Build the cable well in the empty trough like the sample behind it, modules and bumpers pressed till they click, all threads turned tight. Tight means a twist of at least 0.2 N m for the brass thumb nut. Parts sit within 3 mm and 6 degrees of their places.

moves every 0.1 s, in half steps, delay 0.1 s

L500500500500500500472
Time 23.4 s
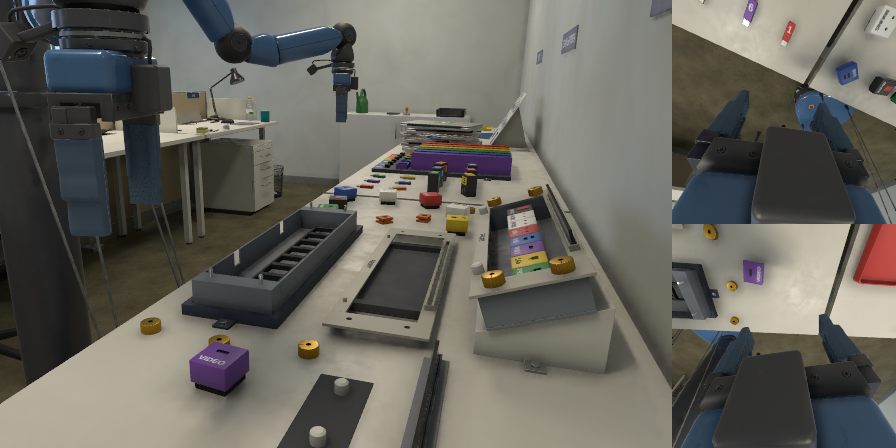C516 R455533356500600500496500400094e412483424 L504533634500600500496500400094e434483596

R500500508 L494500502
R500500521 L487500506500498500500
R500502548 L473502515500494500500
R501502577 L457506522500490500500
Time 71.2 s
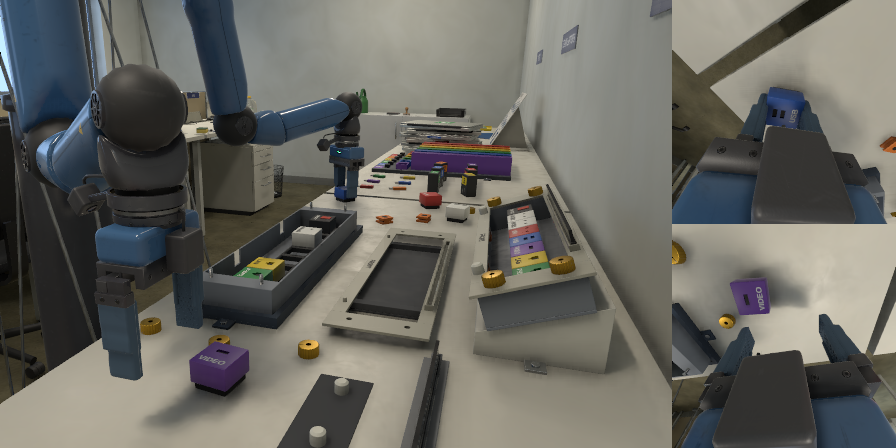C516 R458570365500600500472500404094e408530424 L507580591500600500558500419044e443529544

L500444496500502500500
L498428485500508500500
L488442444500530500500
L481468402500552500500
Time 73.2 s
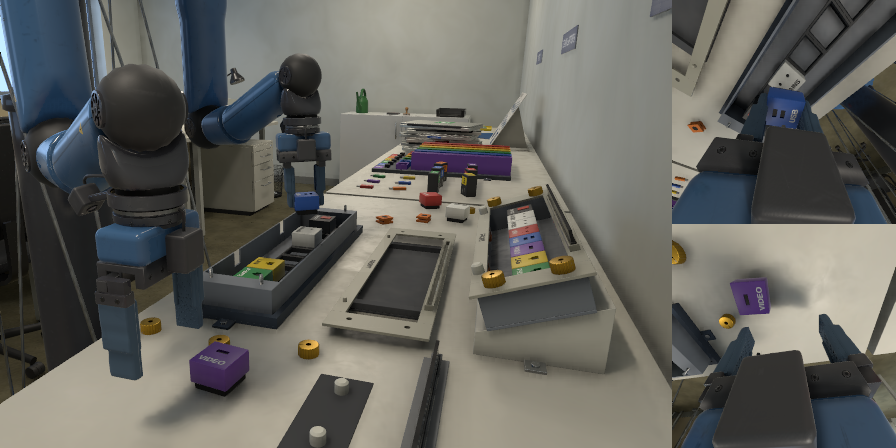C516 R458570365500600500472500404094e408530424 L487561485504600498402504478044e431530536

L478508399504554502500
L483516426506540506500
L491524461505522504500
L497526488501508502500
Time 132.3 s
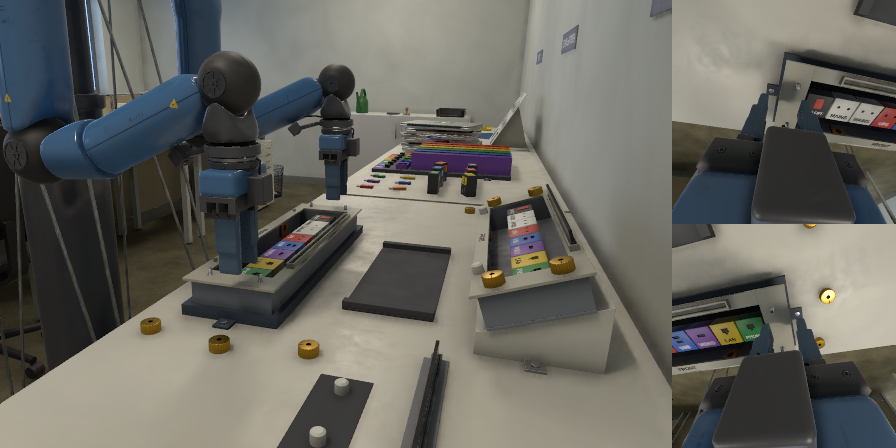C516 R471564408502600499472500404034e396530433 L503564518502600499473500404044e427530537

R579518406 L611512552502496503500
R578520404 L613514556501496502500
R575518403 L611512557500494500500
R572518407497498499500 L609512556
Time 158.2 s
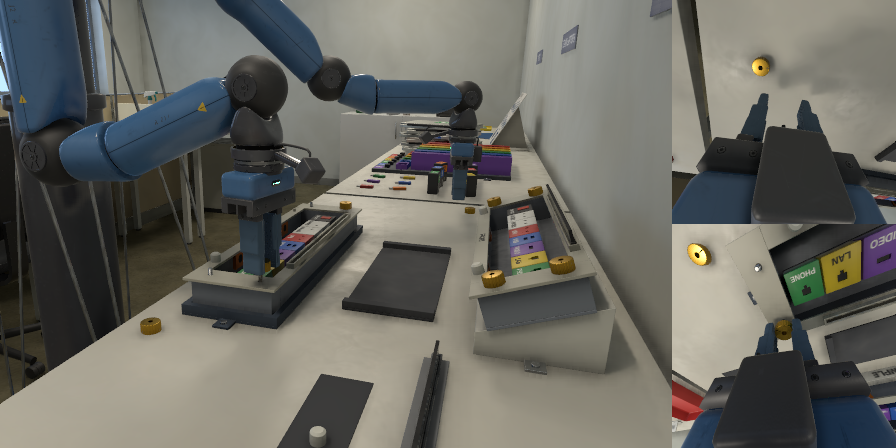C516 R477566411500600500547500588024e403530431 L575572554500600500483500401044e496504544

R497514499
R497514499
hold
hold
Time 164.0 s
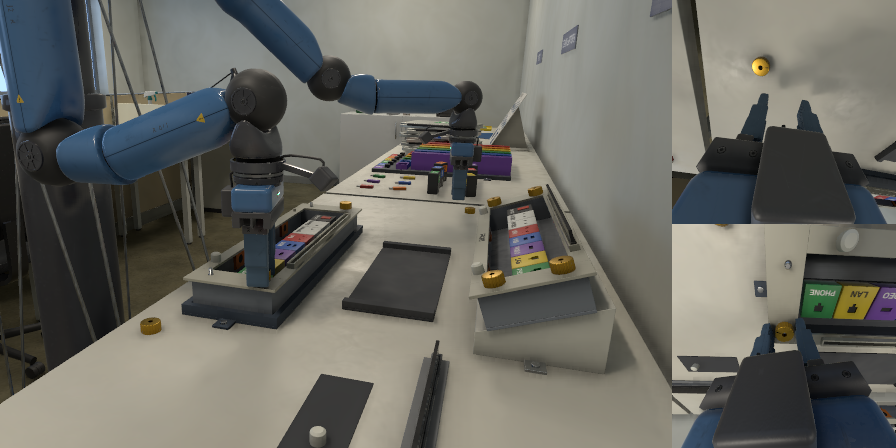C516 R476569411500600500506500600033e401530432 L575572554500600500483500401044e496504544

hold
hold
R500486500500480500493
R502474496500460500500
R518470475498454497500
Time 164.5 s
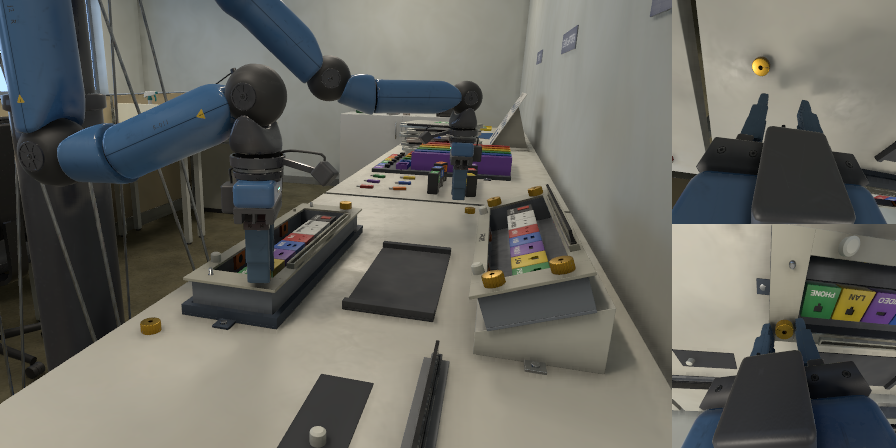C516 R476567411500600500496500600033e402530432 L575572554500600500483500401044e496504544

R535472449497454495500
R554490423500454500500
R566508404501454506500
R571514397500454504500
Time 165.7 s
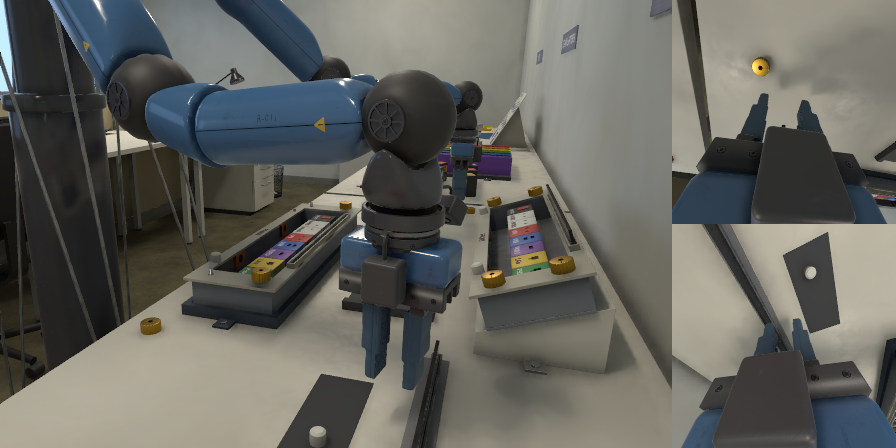C516 R516570352500600501410499544026e449510399 L575572554500600500483500401044e496504544

R521504469497474499500
R509502488499486498500
hold
R500500500
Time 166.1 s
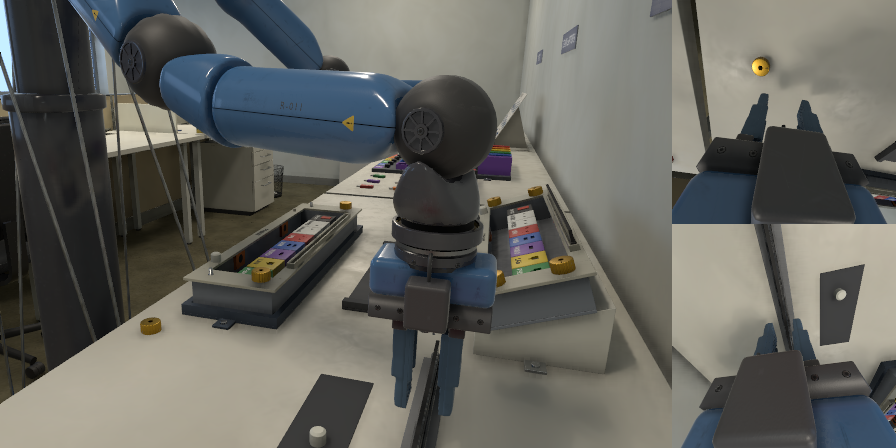C516 R521571346500600500404500528026e456501392 L575572554500600500483500401044e496504544

hold
hold
hold
R499506503
R499514503
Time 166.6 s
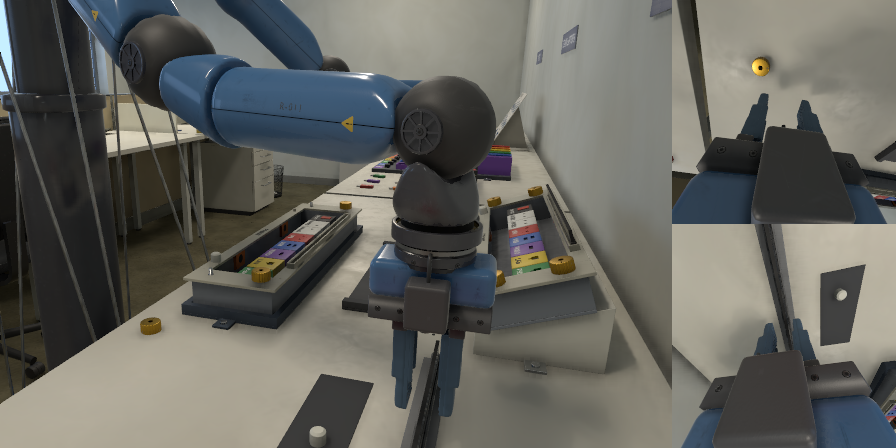C516 R521571346500600500404500529026e456501392 L575572554500600500483500401044e496504544

R499526505
R499534505500500500487
R499530503
R500518500
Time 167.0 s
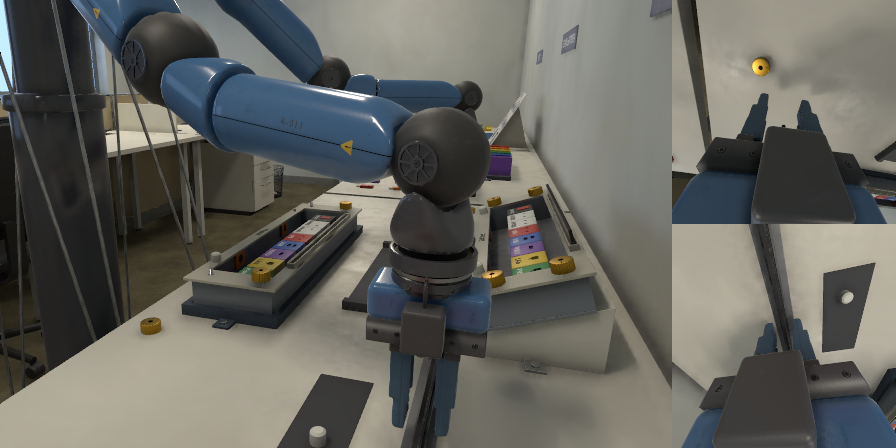C516 R520578347500600500404500529026e457500392 L575572554500600500483500401044e496504544

hold
hold
R500500500500500500487
hold
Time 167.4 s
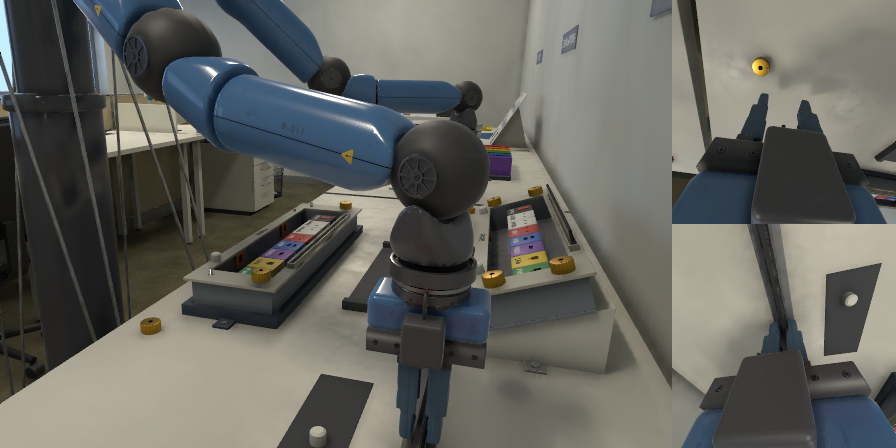C516 R521579347500600500404500529006e458499392 L575572554500600500483500401044e496504544

hold
hold
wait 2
R500486500
R500470500
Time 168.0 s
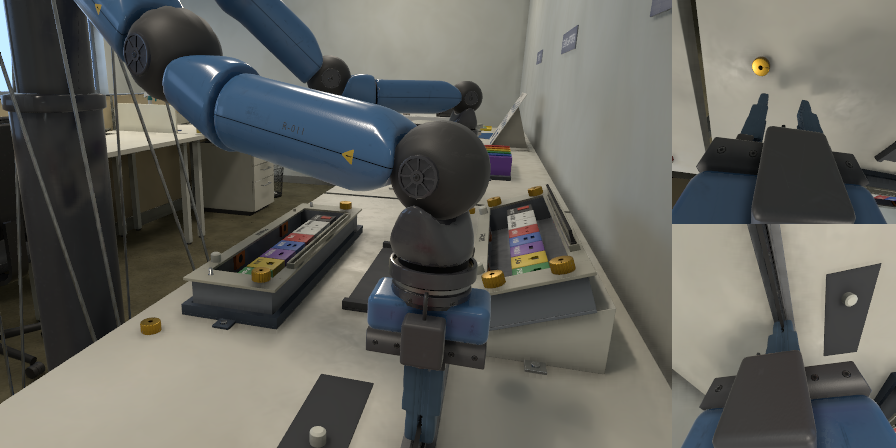C516 R521579347500600500404500528003e458499392 L575572554500600500483500401044e496504544

R498446504500496500500
R489430513500488500500
R472444543500466500500
R455468569501442502500
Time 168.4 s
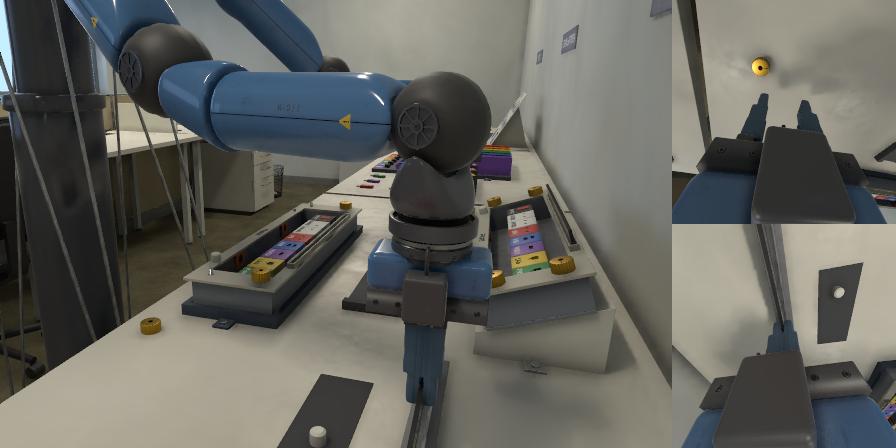C516 R520568348500600500403500524003e454504395 L575572554500600500483500401044e496504544

R444482590501422502500
R442486605501410502500
R444490613501406502500
R447492614501406502500
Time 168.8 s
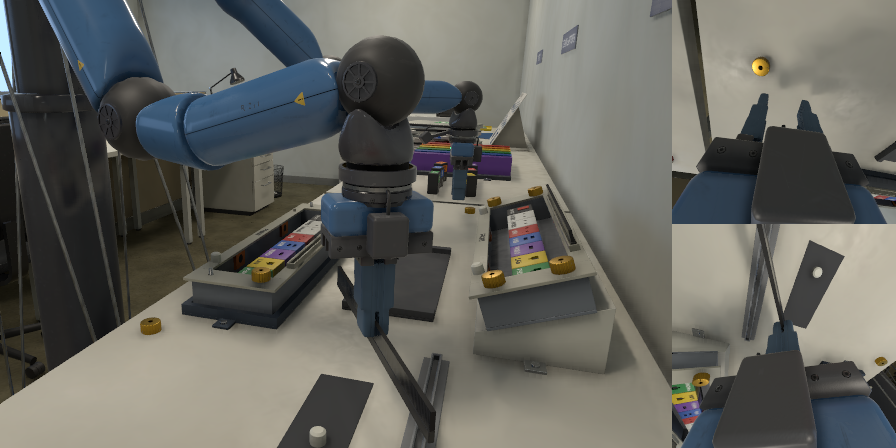C516 R510563364501600500402500478003e441518408 L575572554500600500483500401044e496504544

R453496615501404502500
R461498617501404502500
R468500617500404500500
R474502619499404498500
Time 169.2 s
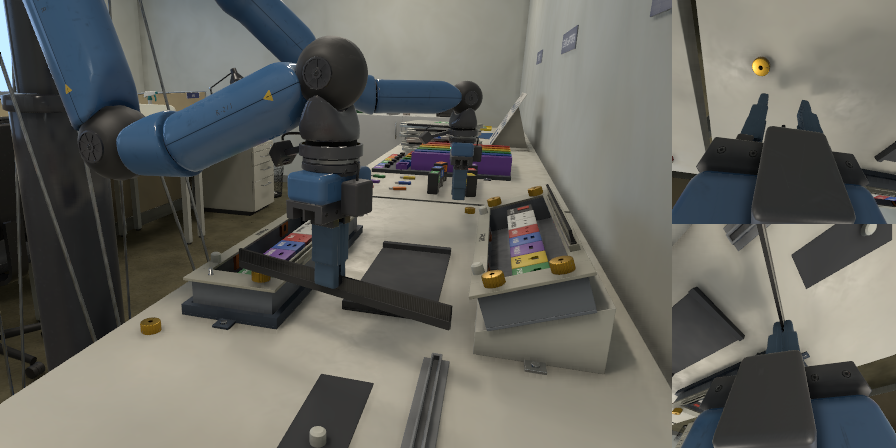C516 R499561392500600499449500414003e428526421 L575572554500600500483500401044e496504544

R480502622498404497500
R486502623499404498500
R492500622500404500500
R497500623500404500500
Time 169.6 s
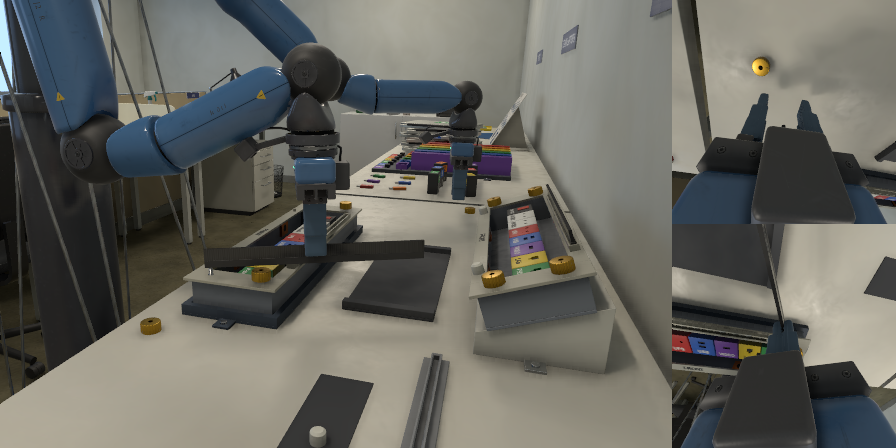C516 R494561415503600498510498401003e417529430 L575572554500600500483500401044e496504544

R502502623501406502500
R507504620501410502500
R510502602499424503500
R510502583499438503500
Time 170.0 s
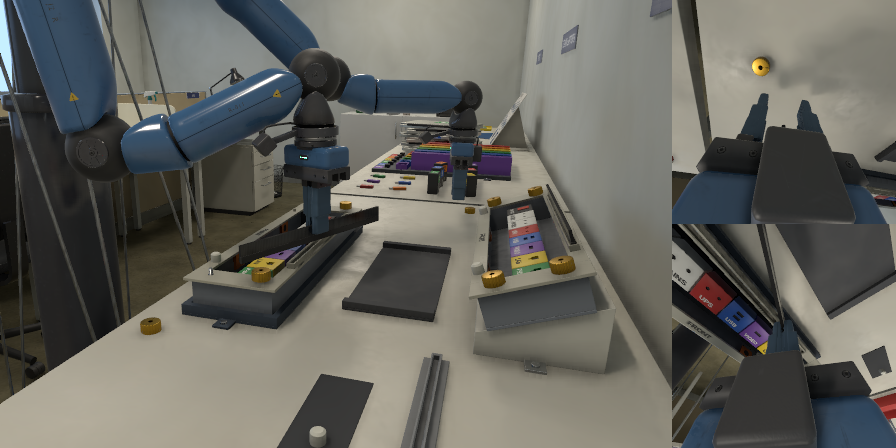C516 R494562445503600500579498438003e418529434 L575572554500600500483500401044e496504544

R507502559501456502500
R506502536501474502500
R501500518501486502500
hold
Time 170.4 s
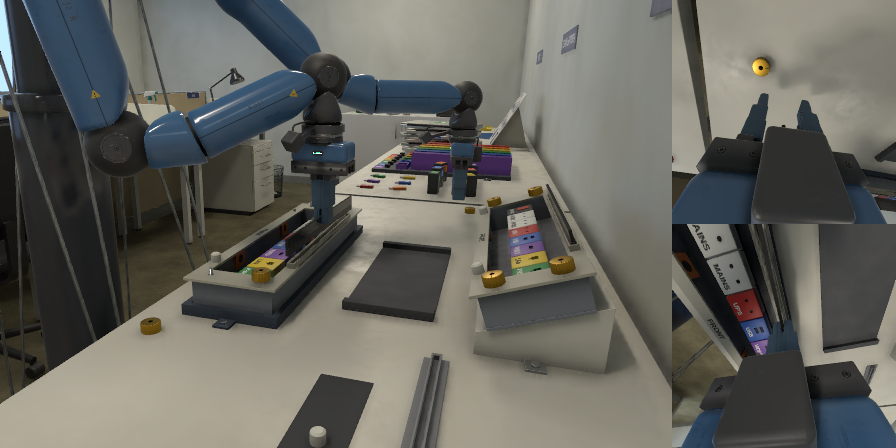C516 R496562459501600500595499469003e422528438 L575572554500600500483500401044e496504544

hold
hold
hold
R501504502
R501508502
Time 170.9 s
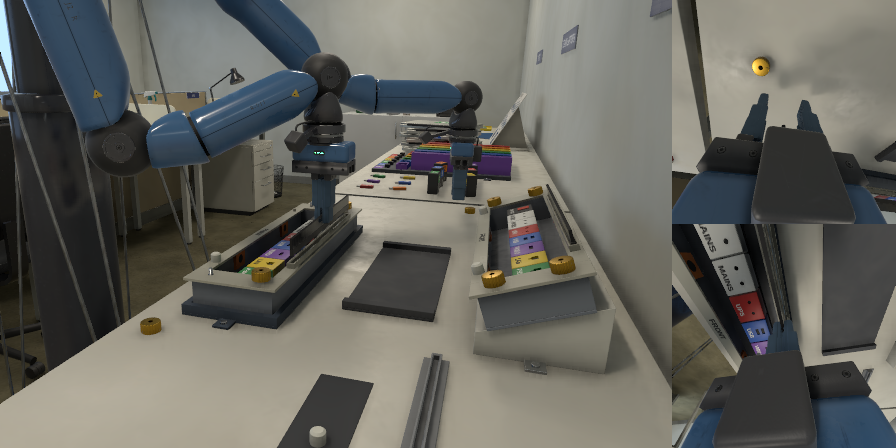C516 R496562460500600500596500471003e423528438 L575572554500600500483500401044e496504544

R500510500
R499512498
R499514498
R498512501
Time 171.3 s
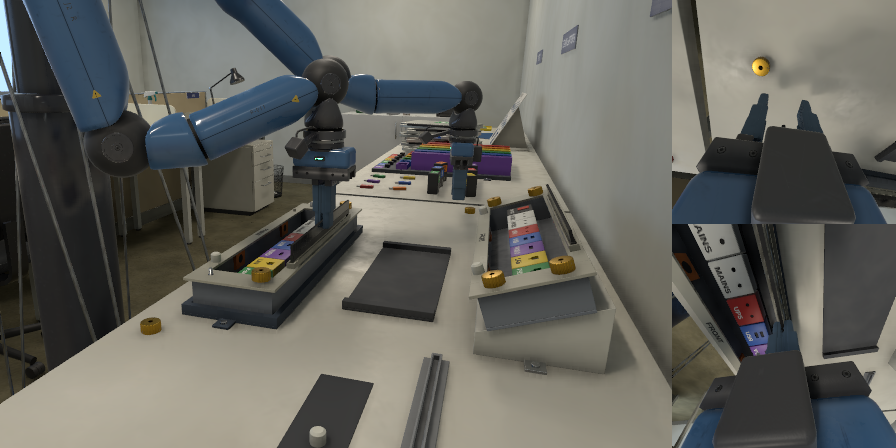C516 R496565460500600500596500471003e422528438 L575572554500600500483500401044e496504544

R498506501
R500502500
hold
hold
R500502500
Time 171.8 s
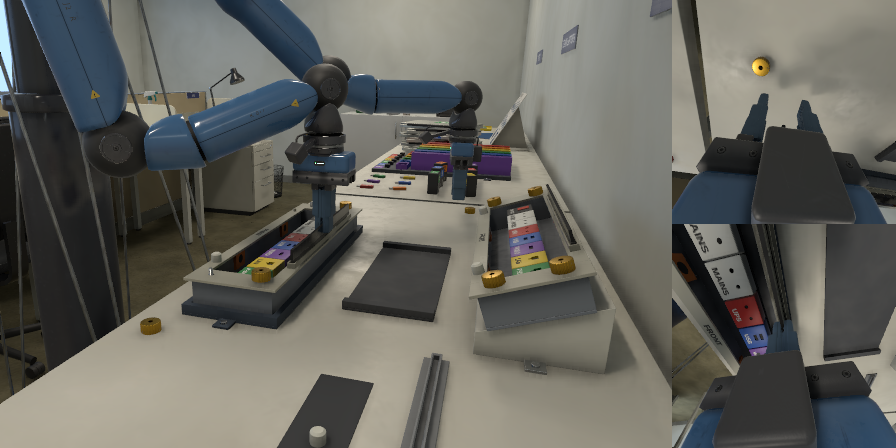C516 R496566460501600500596500471003e422528438 L575572554500600500483500401044e496504544

R500504500498500501513
hold
hold
R497502499
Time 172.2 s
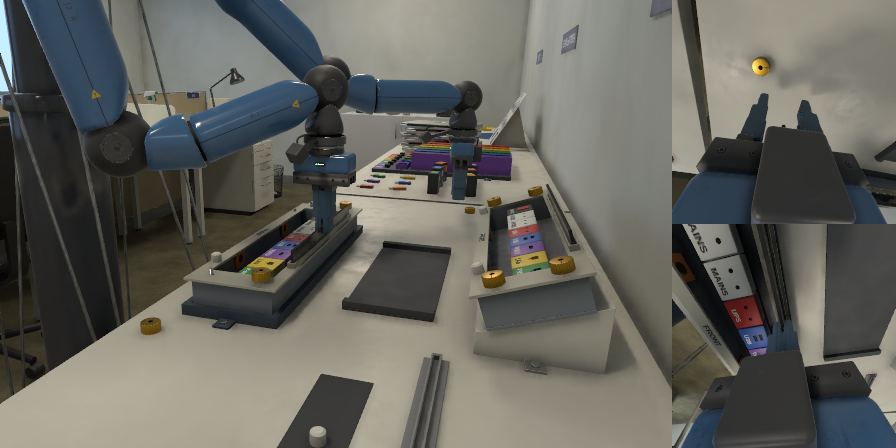C516 R496567460500600500596500471003e422528438 L575572554500600500483500401044e496504544

hold
hold
R500496500500500500528
R500486500
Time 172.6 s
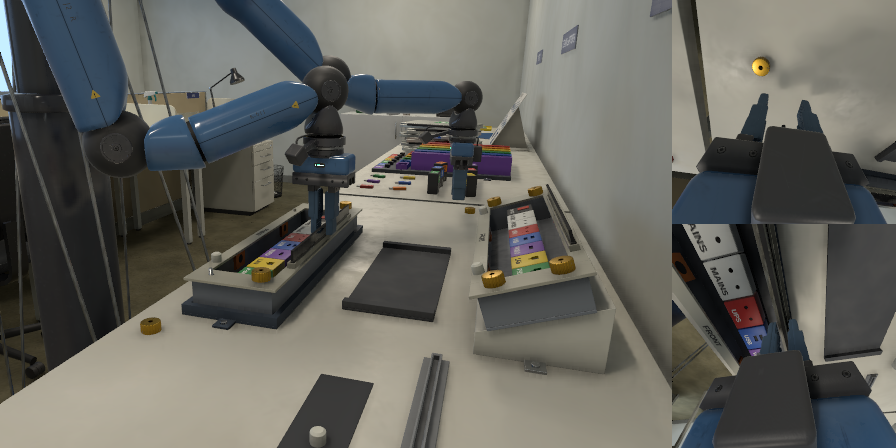C516 R496567460500600500596500471016e422528438 L575572554500600500483500401044e496504544

R496476493500498500500
R480474467501494497500
R463480438501488495500
R447490413500482493500
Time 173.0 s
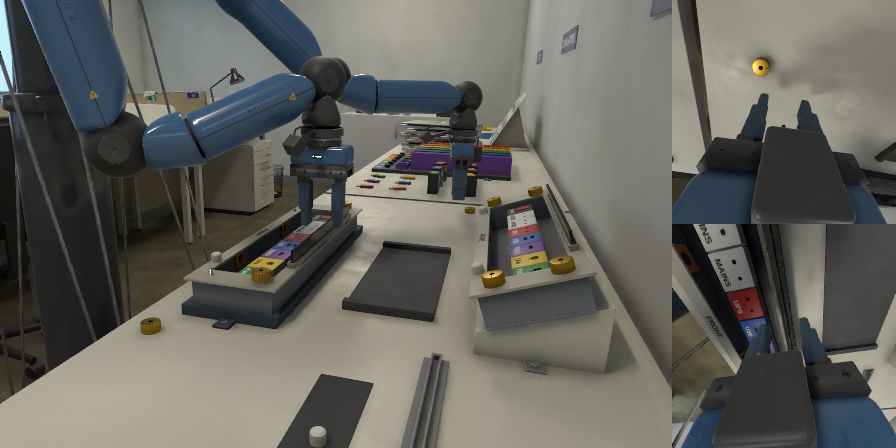C516 R494563457501600500596499473044e420528437 L575572554500600500483500401044e496504544

R436496398499478494500
R432498391499478498500
R432502391497478502500
R432508391495478503500
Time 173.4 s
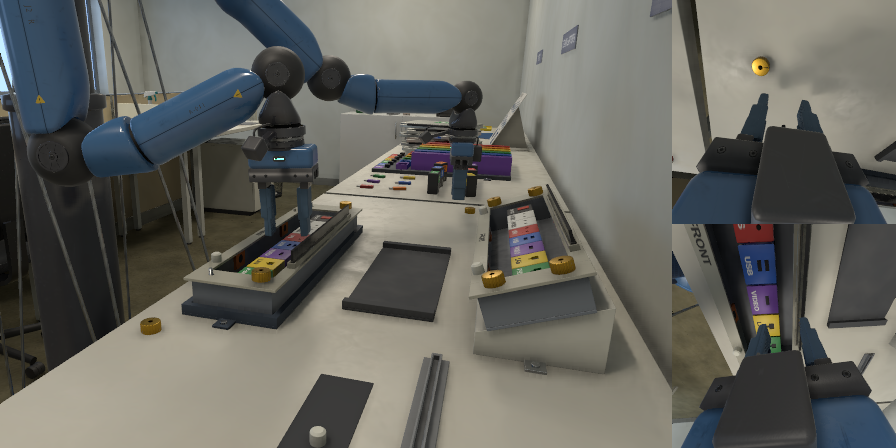C516 R481561435505600501599495488044e403530432 L575572554500600500483500401044e496504544

R432514391496478505500
R430518392499478505500
R433520393499478505500
R433524393498478504500
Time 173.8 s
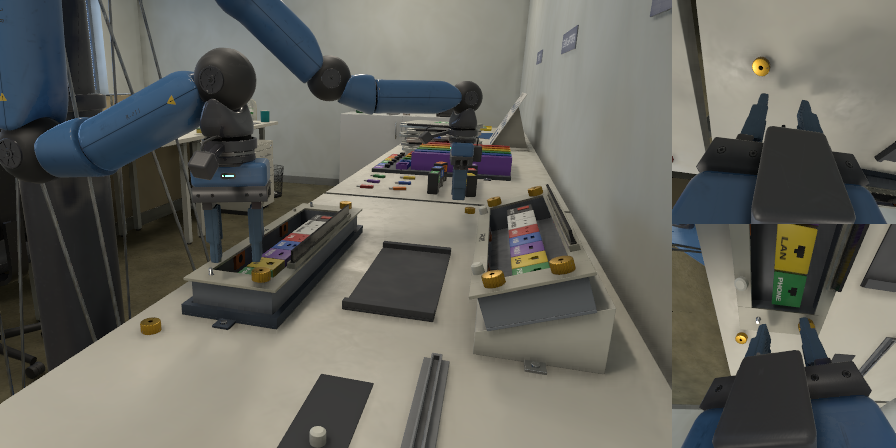C516 R468563414502600500600498503044e392530435 L575572554500600500483500401044e496504544

R434526395498478504500
R442524404498480501500
R452522421498484501500
R467516445498490501500
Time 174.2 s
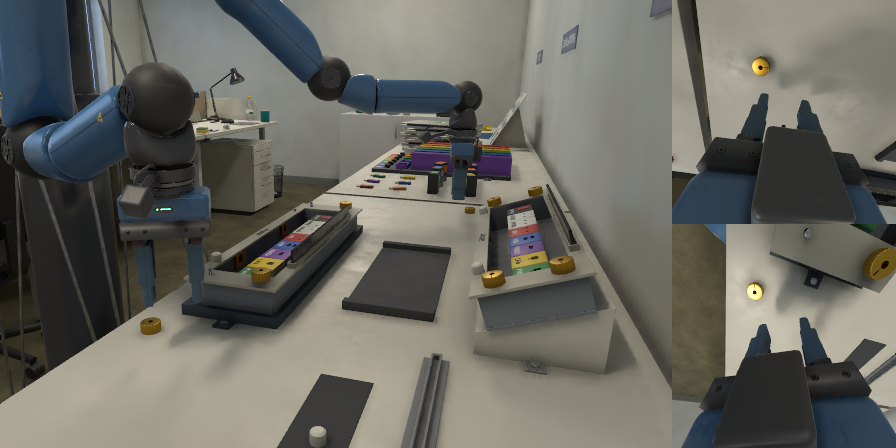C516 R452569389501600501598499522044e393530439 L575572554500600500483500401044e496504544

R481508465498494501500
R491504482
hold
hold
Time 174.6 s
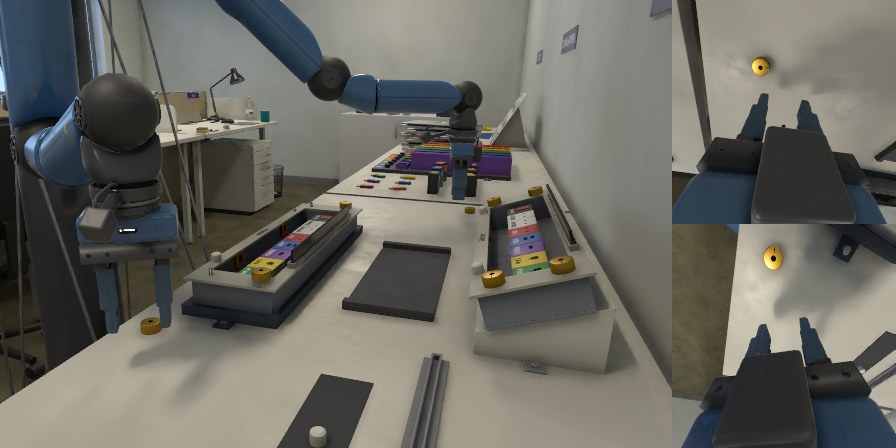C516 R447572380500600501596500527044e395530439 L575572554500600500483500401044e496504544

hold
B500503498
B498513493
B497526487
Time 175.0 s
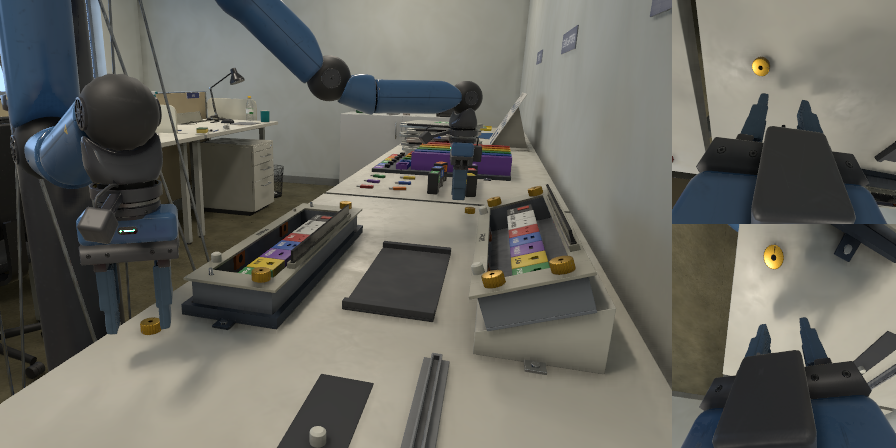C516 R446572380500600500596500527044e395530439 L575572554500600500483500402044e496504544

R500496507 B496536482
B496540479
B495539479
B496533483
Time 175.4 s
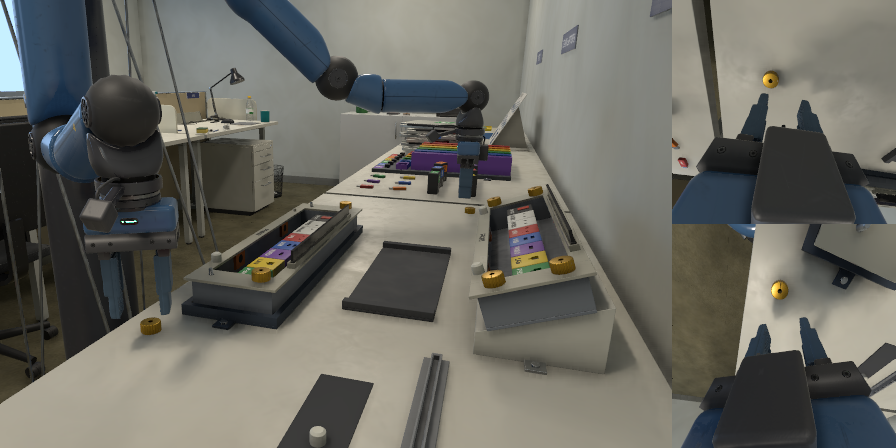C516 R444572390500600501597500522044e395530454 L579571557500600500478500402044e501504553

B498521488
B500508495
hold
hold
